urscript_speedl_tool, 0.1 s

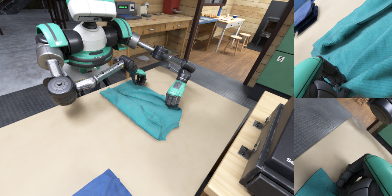R -20 516 825, 3 100 3, 59 -5 80, 0, tips 15 43 122, 21 56 124, 4 56 125, -13 55 122, -28 57 109. L 174 513 638, 0 100 -1, 58 1 82, 0, tips 16 -45 120, 20 -59 125, 4 -56 124, -12 -55 121, -28 -57 109. Base. Camera 1331, 6 61 79, 100 -9 0

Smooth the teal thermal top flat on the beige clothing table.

speedl(in_tool([0.002, -0.001, 0.005, 0.00, 0.00, 0.00]), a=5) # right
rq_move(255) # right
set_thumb([0.012, 0.076, -0.052]) # right
set_index([-0.001, -0.047, -0.018]) # right
set_middle([0.000, -0.021, -0.013]) # right
set_ring([0.000, 0.000, 0.000]) # right
set_little([0.000, 0.000, 0.000]) # right
speedl(in_tool([0.002, -0.005, -0.001, 0.00, 0.00, 0.00]), a=5) # left
rq_move(255) # left
set_thumb([0.000, 0.000, 0.000]) # left
set_index([0.000, 0.000, 0.000]) # left
set_middle([-0.003, 0.014, -0.004]) # left
set_ring([0.000, 0.000, 0.000]) # left
set_little([0.000, 0.000, 0.000]) # left
set_base([0.000, 0.000, 0.00])
